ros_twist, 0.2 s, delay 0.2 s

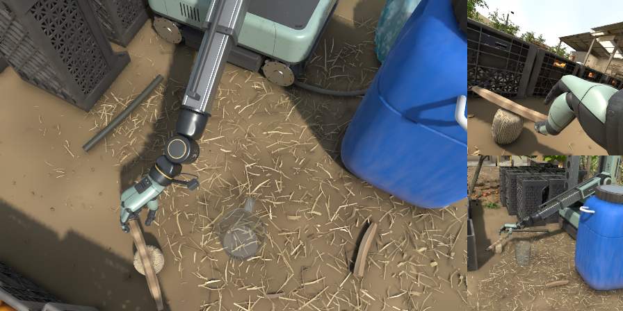R 85 -869 115, 3 -53 -85, -54 -72 43, 26, tips 15 18 124, 15 75 125, 7 44 74, -10 40 66. Camera 407 -966 1040, -18 38 -91, 90 44 0

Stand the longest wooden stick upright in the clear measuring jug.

twist: {linear: {x: -0.001, y: -0.047, z: -0.070}, angular: {x: -0.01, y: 0.04, z: -0.09}}
gripper: {position: 0.026}
thumb: {thumb_x: 0.000, thumb_y: 0.000, thumb_z: 0.000}
index: {index_x: 0.000, index_y: 0.000, index_z: 0.000}
middle: {middle_x: 0.000, middle_y: 0.000, middle_z: 0.000}
ring: {ring_x: 0.000, ring_y: 0.000, ring_z: 0.000}
